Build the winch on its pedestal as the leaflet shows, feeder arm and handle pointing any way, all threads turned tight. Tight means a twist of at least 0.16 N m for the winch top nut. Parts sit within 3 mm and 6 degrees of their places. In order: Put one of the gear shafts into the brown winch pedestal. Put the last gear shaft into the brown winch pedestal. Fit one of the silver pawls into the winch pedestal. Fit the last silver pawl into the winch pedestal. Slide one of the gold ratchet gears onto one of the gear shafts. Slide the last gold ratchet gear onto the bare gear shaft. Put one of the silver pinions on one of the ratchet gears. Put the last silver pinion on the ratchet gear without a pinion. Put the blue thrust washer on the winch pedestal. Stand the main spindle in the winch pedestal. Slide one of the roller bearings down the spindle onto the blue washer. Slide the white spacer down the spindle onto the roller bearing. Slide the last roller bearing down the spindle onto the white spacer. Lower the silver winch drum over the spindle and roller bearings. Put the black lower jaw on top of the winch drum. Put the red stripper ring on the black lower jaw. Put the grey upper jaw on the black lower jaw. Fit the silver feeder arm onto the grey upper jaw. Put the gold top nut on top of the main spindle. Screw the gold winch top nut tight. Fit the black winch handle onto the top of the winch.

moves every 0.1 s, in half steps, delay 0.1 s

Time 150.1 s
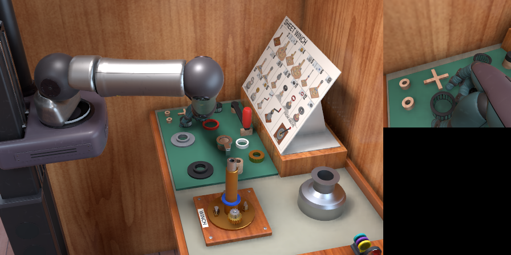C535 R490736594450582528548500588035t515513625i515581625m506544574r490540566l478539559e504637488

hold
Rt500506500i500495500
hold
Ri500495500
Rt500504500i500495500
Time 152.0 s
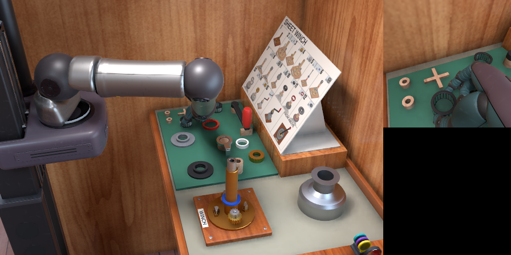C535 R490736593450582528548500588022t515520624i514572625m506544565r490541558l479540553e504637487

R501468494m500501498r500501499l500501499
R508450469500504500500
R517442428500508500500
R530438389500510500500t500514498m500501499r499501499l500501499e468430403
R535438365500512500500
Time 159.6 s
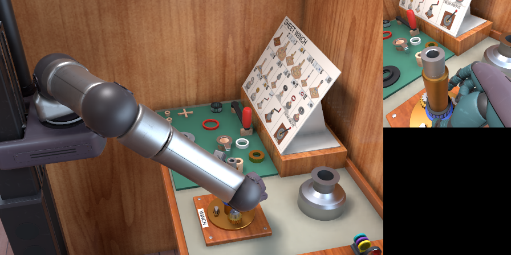C535 R526717479462582543575500566032t515514625i515579625m506543574r490540566l479539560e463617429

R579482558498504498500
R578492597497508496500
R556502630493512493500
R528510649489516491500
R504514656487520490500
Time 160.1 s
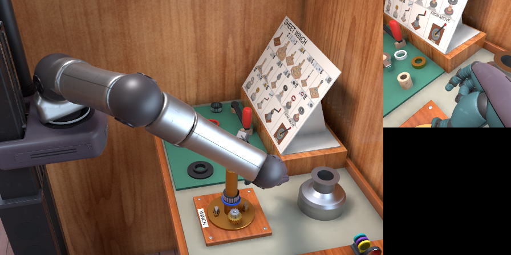C535 R541716499466584542579501561032t515514625i515579625m506543574r490540566l479539560e474616438

R492516658487522490500
R488520658489520491500
R486522657491514493500
R484528655495510495500
R483530653
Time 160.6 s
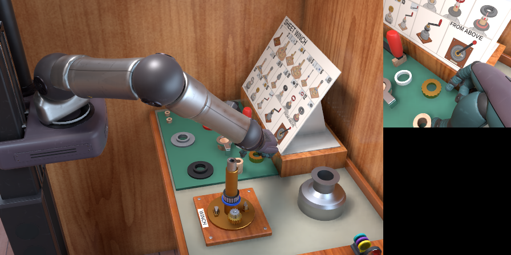C535 R540721533476589539586501551032t515514625i515579625m506543574r490540566l479539560e485614451

R482532643
R484528629
R487524599
R491516571
R493508539
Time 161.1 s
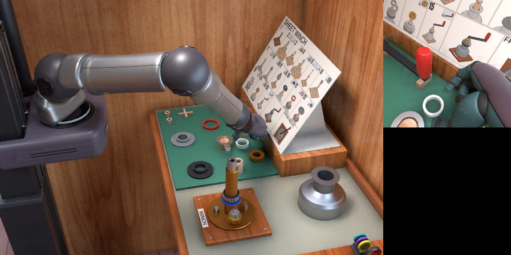C535 R537727558477589539587501550032t515514625i515579625m506543574r490540566l479539560e496620467

hold
hold
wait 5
R500498498
hold
hold
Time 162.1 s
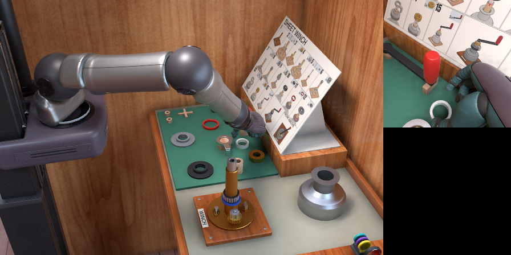C535 R537727561477589539587500550032t515514625i515579625m506543574r490540566l479539560e497620469

R498500498
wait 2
R496516499500498500500
R496532499500496500500
R496542499500496500500
R498540500500496498500
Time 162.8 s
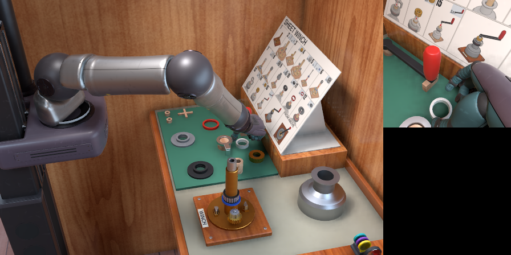C535 R537732560476589539586500551032t515515625i515579625m506543574r490540566l479539560e497625468

R498534500
R498526500
R498516500
hold
hold
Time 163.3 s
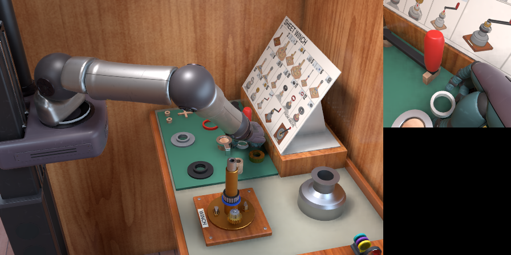C535 R537737560477589539585500552032t516515625i515579625m506543574r490540566l479539560e498630468

Rt500505500i500495500
Rt499505500
Ri500495500
Rt499505500i500495500
R498500500500500500500t499505499i500495500
Rt499506499i500495500
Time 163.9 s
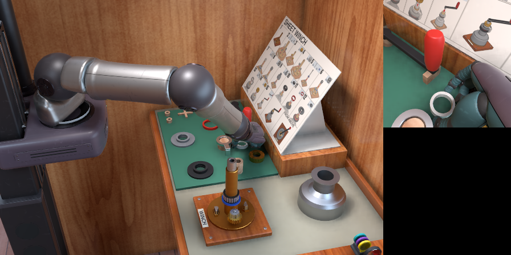C535 R536737560476589538585500552026t516516625i515572625m506543574r490540566l479539560e498630468

Rt499503500i500499500
Rt500506499i501495499m500500499r500501499l500500499
Rt500511498i501490498m500500497r500500497l501500497
Rt500513498i501488498
Rt500510498i501491498m500500497r500500497l501501497
Rt500507499i500494499m500500497r500500497l500500497
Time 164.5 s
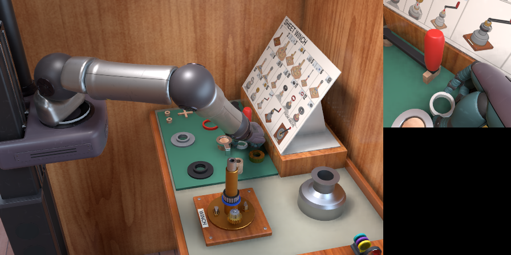C535 R536737560476589538585500552024t516518624i515570626m506543571r490540563l479539557e498630468

Rt500506499i500495499m500500497r500500497
Rm500500497r500501498l500501498
Rm500501498
hold
hold
R499478494
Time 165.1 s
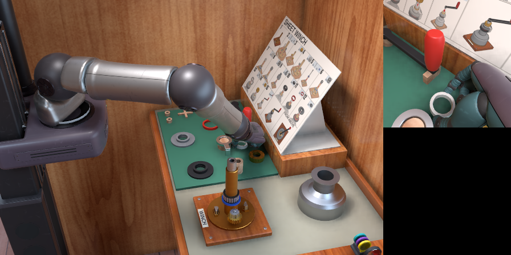C535 R536737560476589538585500552024t516518624i515571625m506544567r490541560l479540554e498630468

R496454485
R490430454
R484420423
R477412394
R475408382t500507499i501493499r499501499
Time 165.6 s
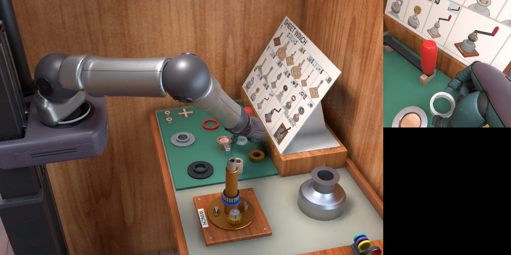C535 R535726552477589538585500552025t516518624i515571625m506544567r490541560l479540554e491617459

R473406376t500509499i501492498m500500499
R474406374t500510499i501491498m500500498r500501498l500501499
R472410369t500511499i501490498m500500497r500501498l500501498e399416441
R472414367t500512498i501489498r500501498
R473420364t500513498m500501498r500501498
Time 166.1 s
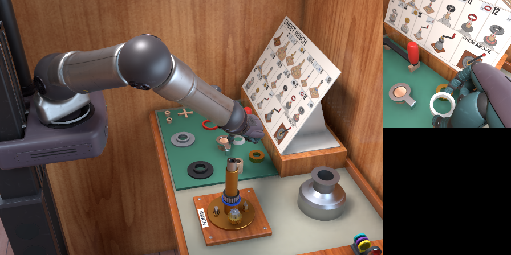C535 R530706524477589538585500552024t515519625i515570625m506544564r490542558l478541552e470598444

R473426362
R473428360i502488497l500500499
R475430362
R476434368
R478444384
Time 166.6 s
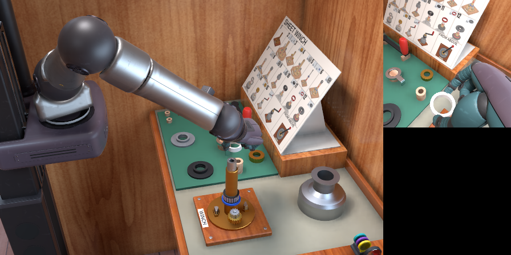C535 R524690494477589539585500552024t515519625i515570625m506545563r490543556l478541551e448588437

R484472419
R489502456
R494514483t501510498i501490498
Rt501507499i501494499
R498502500500502500500t501505499i501495499m500499502r500500501l501500501
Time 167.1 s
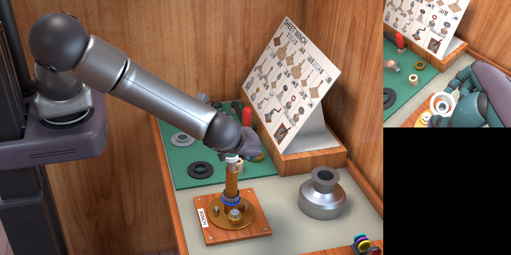C535 R522687481476589539585500552024t515519624i515570625m506545563r490543556l478541551e443588434

Rt500506499m500499503r500499502l501499502
hold
Rm500500502r500499502l500500502
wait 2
R498498504
hold
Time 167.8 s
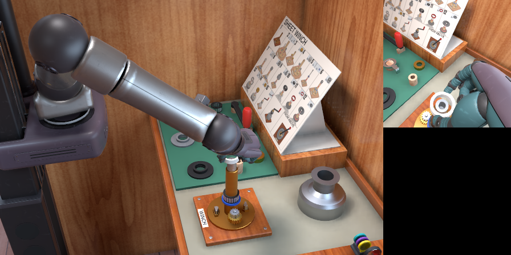C535 R522687481477589539586500552024t515518624i515571625m506544567r490541559l478541554e443588435

hold
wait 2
R502502502
R503508504500500498500
R503522504
R500536502
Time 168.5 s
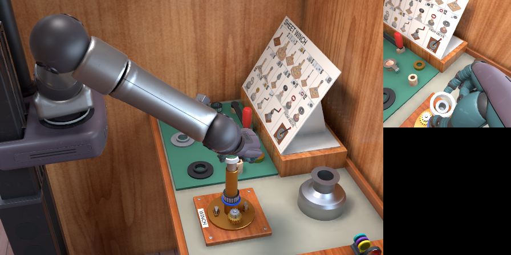C535 R522688481477589539586499552024t515518624i515571625m506544567r490541559l478541554e444589434

R498540502
R498534500
R498526500
R498520502
R498524502
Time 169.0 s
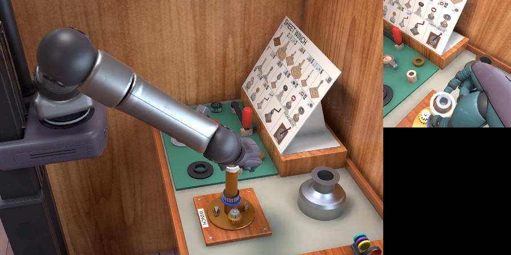C535 R523695481477589539586499551024t515518624i515571625m506544567r490541559l478541554e446594431

R498532502
R498548500
R498560502
R498568502
R498568502
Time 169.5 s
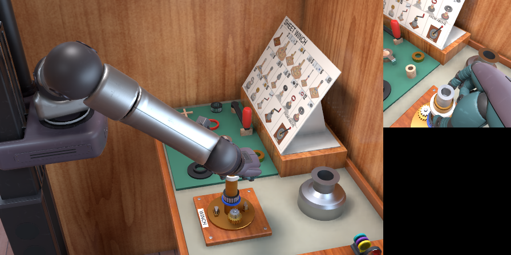C535 R523704481477589539586499552024t515518624i515571625m506544567r490541559l478541554e450601428

R498558500
R498544502
R498528502t501506500i500494499
R498518502
R498510502
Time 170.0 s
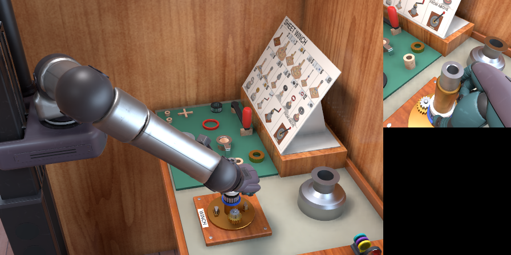C535 R523715481477589539586499552024t516518625i515571625m506544567r490541559l478541554e453609426

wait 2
Rt500504499i501495499
Rt500501500i500498500
Rt500499500i500501500
Rt500497500i500503500
Rt500495500i500505500
Rt499495500i500507500m500499503r500500502l500500502
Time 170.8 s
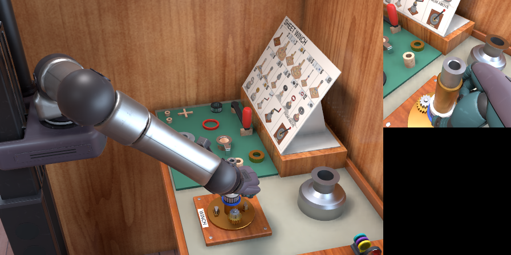C535 R523716481477589539586499552028t516516625i515573625m506544567r490541559l478541554e453609426

Rt499498500m500499505r500499505
Rm500500506
Rm500500504r500499504l500500502
hold
Rm500500501l500500502
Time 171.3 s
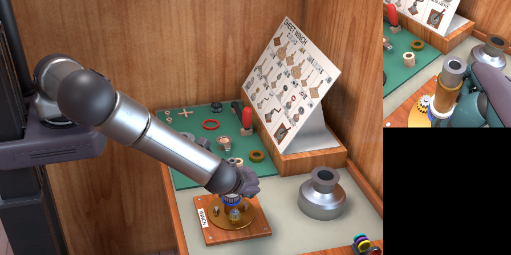C535 R523716481477589539586499552033t515513625i515580625m506543573r490540565l478541557e453609426

Rm500500501r500500501l501498503
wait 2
R508486483
R522474471t500499499i500502500
R547464480
R568462507t500499500
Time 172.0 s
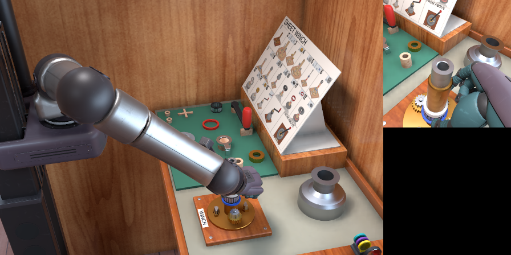C535 R526713478478589539586499551035t515513624i515581625m506543574r490540566l479539560e453608427

R580468554500502500500
R577476594502504500500
R542488630502508500500
R505496648502512500500
R474502656502514500500
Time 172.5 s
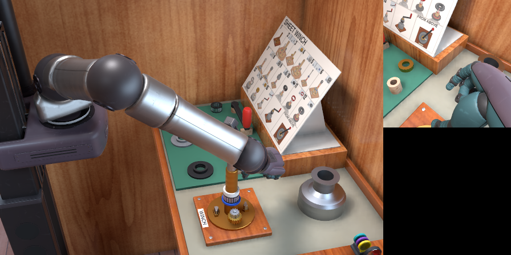C535 R539709497478589541588499548035t515512624i515581625m506543574r490540566l479539560e466606436

R464506657502516500500
R460508656502516500500
R460508656502516500500
R460508658502514500500
R460508656502514500500
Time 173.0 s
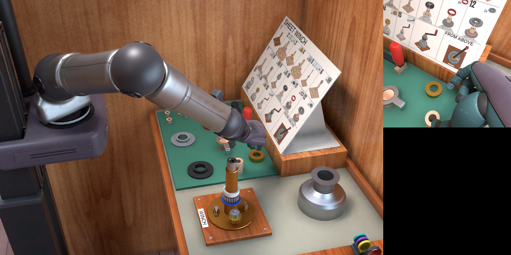C535 R532710532483588544593499538035t515512624i515581625m506543574r490540566l479539560e477606445

R462508656502514500500
R462508656502516500500e575532590
R462508656502516500500e574538598
R460512656502518500500e573548608
R463522652504528501500
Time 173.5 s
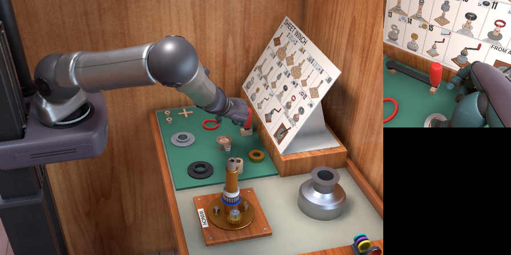C535 R524713566487587547596499527035t515512624i515581625m506543574r490540566l479539560e493612465

R465532651506540501500
R467544649508552501500
R469552647510560501500e546624661
R471554635510560499500e525626668
R472552622508556499500e504614662
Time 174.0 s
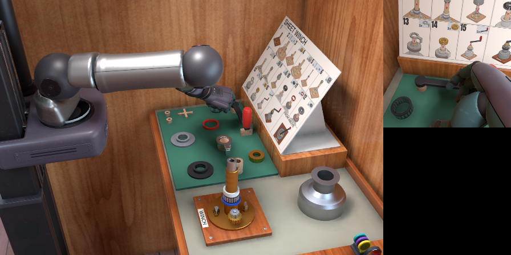C535 R518722599505584554600500491035t515512625i515581625m506543574r490540566l479539560e504635497

R476540594506546497500
R482528566504534497500
R490516535
R496506514502508498500
hold
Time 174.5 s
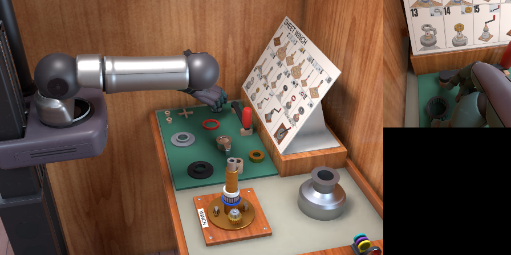C535 R516728613518582554595500468035t515512625i515581625m506543574r490540566l479539560e503647517

hold
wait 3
R501496496
hold
hold
hold
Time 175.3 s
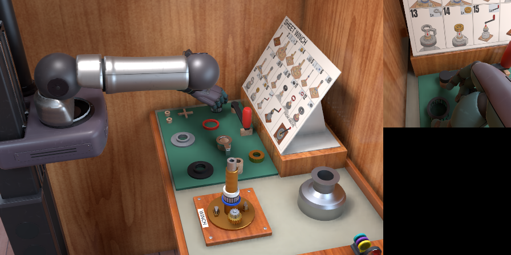C535 R516728613519582554595500468035t515512625i515581625m506543574r490540566l479539560e503647517

R500512502
R499524508
R501532510
R501530508
R501526504
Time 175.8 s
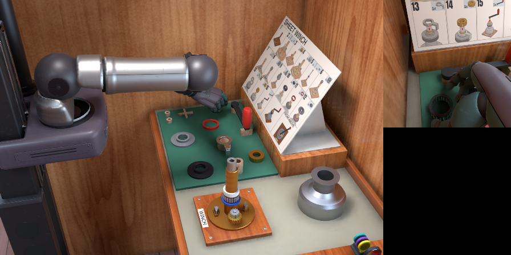C535 R516733614518582554595500468035t515512625i515581625m506543574r490540566l479539560e502650519

R500520502
R498514502
R498506500500500502500
hold
Rt500505500i500495500
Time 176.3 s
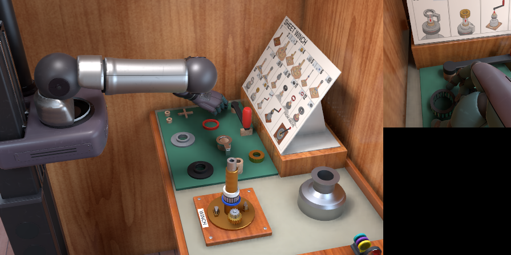C535 R516736615518582554595500468035t515512625i515581625m506543574r490540566l479539560e501652520

hold
Rt500505500i500495500
Rt500504500i500495500
Rt500504500i500495500
Rt500504500i500495500
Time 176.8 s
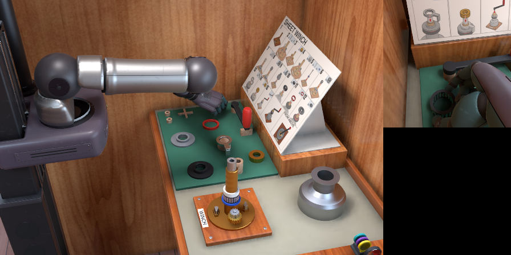C535 R516736615518582554595500468025t515519625i515574625m506543574r490540566l479539560e501652520

Rt500501500i501499500
Rt500505499i501495499m500500499r500500499l500500499
Rt500510498i501490498m500500497r500500497l500500497
Rt501513498i501487498
Rt501512498i501488498m500500497r500500497l501500497
Rt501513498i501487498m500500497r500500497l501501497
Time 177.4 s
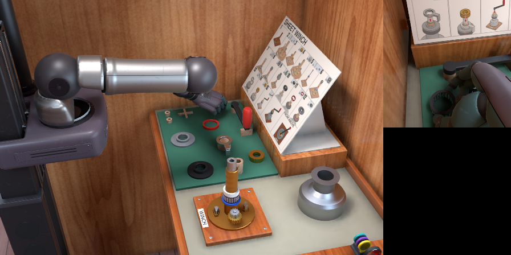C535 R516736615518582554595500468023t515520624i515573625m506543571r491540563l479539557e501652520

Rm500500497
Rm500500497r500500497l500500498
Rm500500497r500500497l500500498
hold
Rm500500497r499501498l500501498
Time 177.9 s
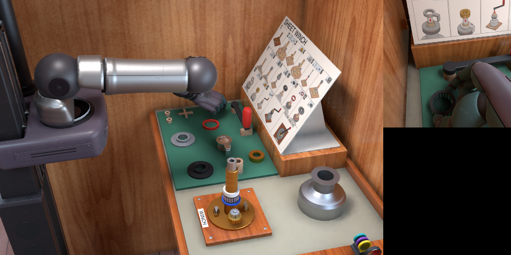C535 R516736615518582554595500468023t515520625i515572625m506544566r491540558l479540553e501652520

R499486494
R500466486500498500500e506484481
R501448460502492500500m500501498r500501499l500501499e515464445
R504442420502482500500e519450400
R507442380500474498500e518428357
R508444356500468500500m500501500r500502499
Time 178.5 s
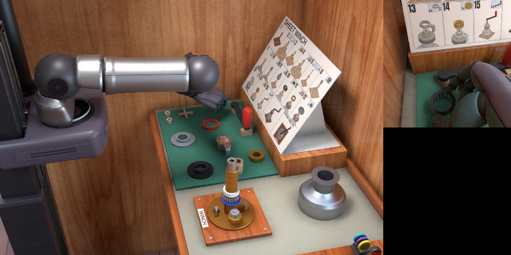C535 R517728607515582555597500474023t515520625i514572625m506544563r490541557l478541551e504643505

R507444346500466500500e486410323
R506442343500466500500e465406316
R506444343500466500500e444404322
R506444343500464500500e421402327
R506442343500464500500e401400340
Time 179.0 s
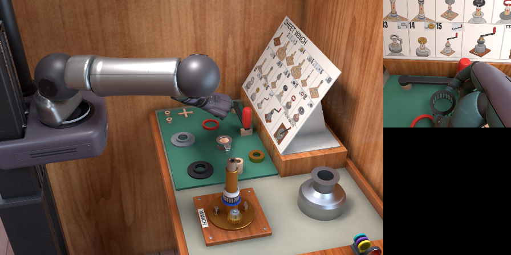C535 R518716574501582557600500499024t515520625i514572625m506545563r490543556l478542551e496623467

R506442343500464500500e385404354
R505444345500466502500e377412375
R505444345500466502500
R507442346500466502500
R507442346500464500500
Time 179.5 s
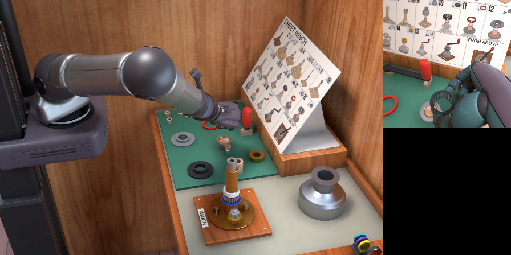C535 R520704541486582555597500524024t515520625i514572625m506545563r490543556l478542551e470604440

R507442346502464500500
R505444345502464500500
R505442347500464502500
R505442347500464502500
R506444354500466502500
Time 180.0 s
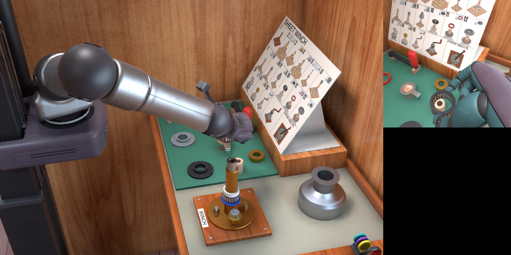C535 R521691507472582550587500549024t515520625i514572625m506545563r490543556l478542551e450599430

R505448364502468500500
R504464390502472500500
R501490426500480500500
R501508462
R500512486
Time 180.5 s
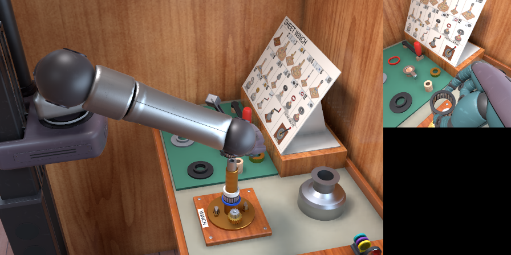C535 R522684482463582544576500565024t515520625i514572625m506545563r490543556l478542551e446601427

hold
hold
R498498502
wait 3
R498498504
R497498506
hold
